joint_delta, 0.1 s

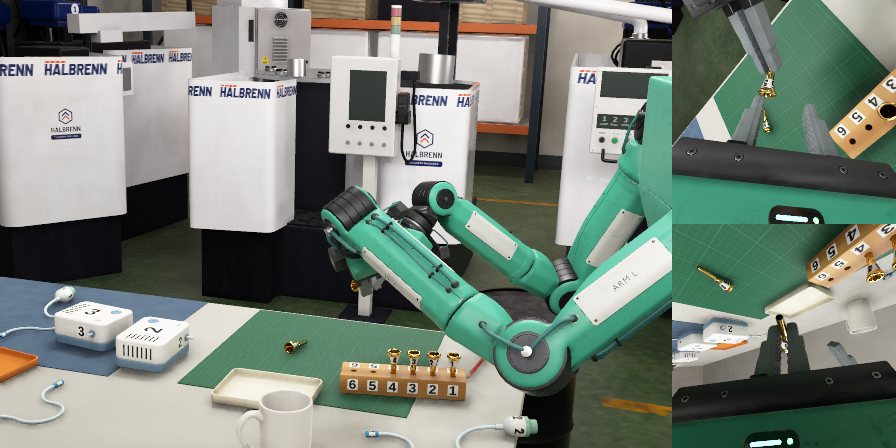R joints 21 14 -15 111 37 -82 -17, 624 -119 158, 52 50 -69, -70 72 -1, 8. L joints 45 7 -33 82 67 -90 70, 642 -40 187, -5 -69 -73, -46 66 -59, 42. Torso joints 752. Base. Camera 528 1440 647, 11 -97 -24, -99 -12 3

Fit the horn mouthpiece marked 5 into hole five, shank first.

R509507499496538491475492 L530474507434526466537500 B500500500
